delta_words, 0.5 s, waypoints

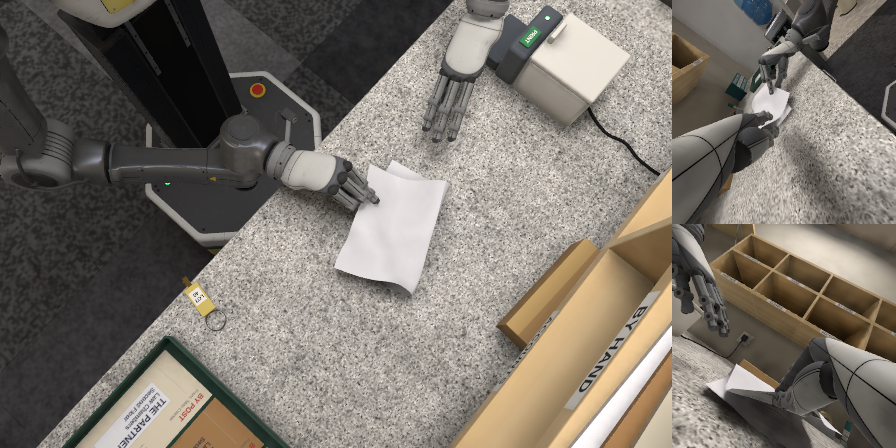R 52 899 254, 73 57 -37, 51 -82 -26, 0, tips 17 42 135, 19 55 135, 7 48 68, -11 47 60. L 216 900 455, 21 96 -16, 49 4 87, 39, tips 31 -105 101, 29 -155 105, 5 -166 110, -19 -156 105. Camera 953, -1 97 23, 100 1 0

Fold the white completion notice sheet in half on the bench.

R right 0 open 21t497483499i497522501m499499512r500497510 L right 0 tipaway 0 close 1t500501501i501501501r500500500
